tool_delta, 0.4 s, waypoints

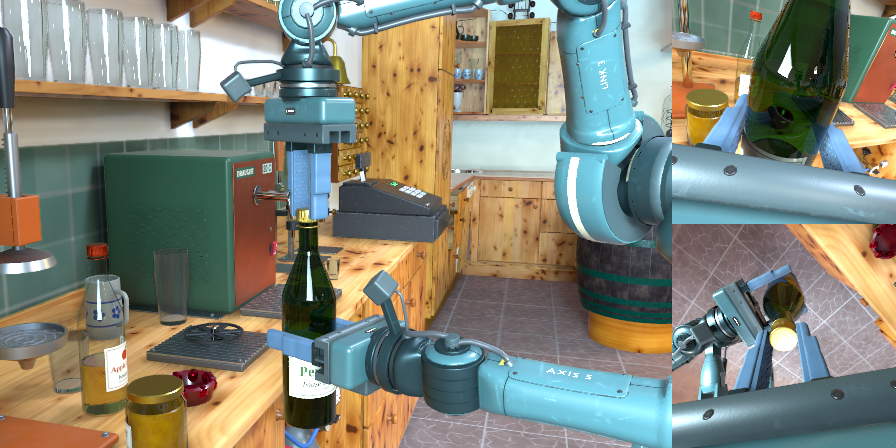R -30 102 739, 0 100 1, -63 0 77, 25. L -43 254 750, -78 0 63, 63 -1 78, 62. Camera 409, 0 16 99, 100 -1 0

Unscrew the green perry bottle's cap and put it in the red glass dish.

R500500500501501403475 L501501500500500500490
